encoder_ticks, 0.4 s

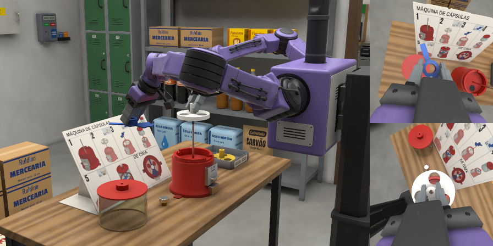R joints 118 36 70 110 -49 -53 3, 477 18 1077, 14 56 -82, 97 -25 0, 23. L joints 152 67 34 122 -78 -67 66, 537 296 1086, 58 -3 -82, -5 -100 0, 41. Torso joints 769. Base. Camera -351 1366 1420, 52 -82 -25, -84 -54 0
3394,2459,2841,3296,1491,1444,2082,23,3783,2810,2434,3431,1164,1286,2804,41,769,0,0,2048

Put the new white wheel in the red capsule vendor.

3389,2458,2833,3299,1479,1456,2081,0,3784,2811,2434,3431,1164,1285,2805,31,769,0,0,2048
